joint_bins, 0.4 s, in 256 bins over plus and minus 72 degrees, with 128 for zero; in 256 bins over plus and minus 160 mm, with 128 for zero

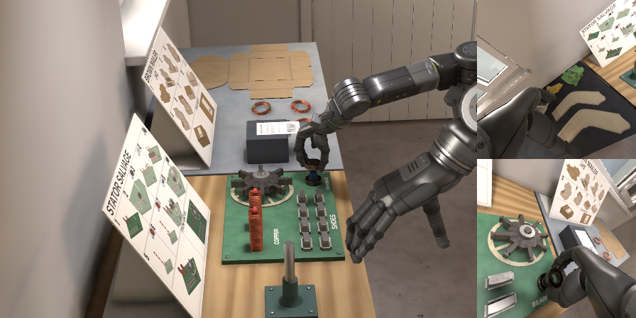R joints 132 71 -123 92 -117 70 -108, 564 -524 66, 0 0 -100, 69 -73 0, 35, tips 15 21 124, 24 71 125, 6 71 125, -10 42 56, -22 42 51. L joints 135 51 -76 91 -93 101 -141, 527 281 361, 0 0 -100, -100 0 0, 96, tips 15 12 123, 21 -106 124, 4 -106 125, -13 -107 122, -28 -104 102. Torso joints 140. Base. Camera 723 1145 939, 1 -89 -45, -100 1 -5

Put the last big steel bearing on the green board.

128 128 128 127 128 127 128 53 128 128 128 128 128 128 128 128 128 128 128 128 128 128 128 128 128 128 128 128 128 128 255 128 128 128 128 128 128 128 128 128 128 128 128 128 128 128 128 128 128 128
